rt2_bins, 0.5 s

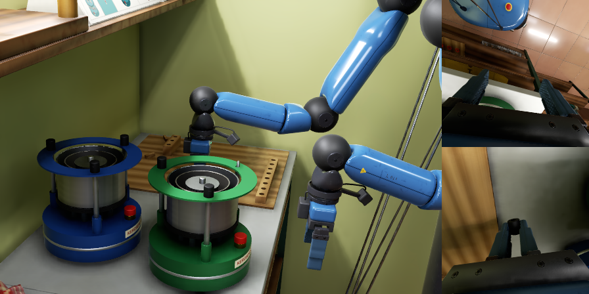R 562 -110 87, 2 0 -100, -1 100 0, 20. L 282 235 100, 6 0 -100, 0 100 0, 94. Base. Camera 429 1271 719, 5 -93 -36, -100 -8 5

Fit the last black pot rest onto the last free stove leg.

0 109 164 180 128 67 161 255 128 128 128 128 128 128 0 128 128 128
